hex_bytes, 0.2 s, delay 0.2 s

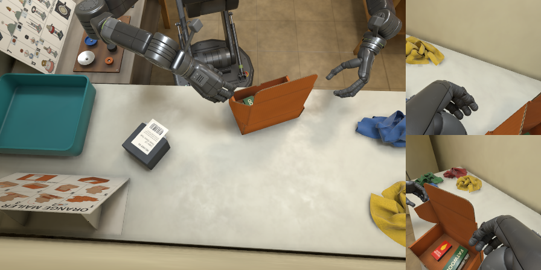R 38 699 458, 48 78 41, 61 5 -79, 42, tips 15 18 124, 21 76 125, 4 75 125, -13 76 121, -27 78 109. L 395 778 488, -80 57 -19, -29 -9 95, 42, tips 15 -19 124, 21 -76 125, 4 -76 125, -12 -76 122, -27 -78 109. Base. Camera 1709, -4 93 38, 100 4 0

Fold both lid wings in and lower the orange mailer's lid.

69798C8C072E8FD8D99048008008008008008008008008008008008008008008008008008008008008008F3800800800800800800800800800800800800800800800800800800
